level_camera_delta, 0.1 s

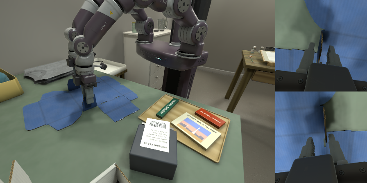R -317 317 652, -5 100 -7, -72 1 70, 34. L -210 324 471, -7 100 -5, -64 -1 76, 30. Base. Camera 379, 1 52 86, 100 -2 0

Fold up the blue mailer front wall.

R521501522499485506503 L501500499499500500500
